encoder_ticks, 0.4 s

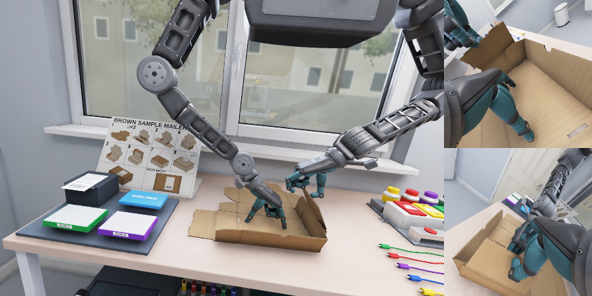R joints 15 50 -118 114 -43 -24 47, -46 -67 951, 0 14 -99, -3 99 14, 29, tips 16 16 107, 16 78 108, 6 44 74, -10 41 66. L joints -14 31 -79 87 1 -17 -16, -34 19 832, 1 -1 -100, 5 100 -1, 75, tips 15 15 122, 15 -106 123, 6 -44 75, -10 -40 66. Torso joints 667. Base. Camera -611 145 1230, 96 7 -27, 10 -99 9
2213,2612,708,3346,1554,1773,2586,29,16,16,107,16,78,108,6,44,74,-10,41,66,1884,2406,1149,3038,2060,1856,1866,75,15,15,122,15,-106,123,6,-44,75,-10,-40,66,667,0,0,2048

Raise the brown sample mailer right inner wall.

2199,2693,724,3377,1492,1804,2620,67,11,-15,122,15,106,124,6,44,74,-10,41,65,1881,2423,1148,3057,2061,1843,1866,50,15,1,124,15,-86,120,6,-44,75,-10,-40,66,666,0,0,2048
